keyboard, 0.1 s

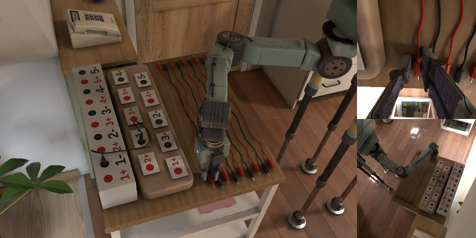R 125 897 580, 2 100 -6, 94 0 35, 18. Base. Camera 920, 3 75 66, 100 -4 0

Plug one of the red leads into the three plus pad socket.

-
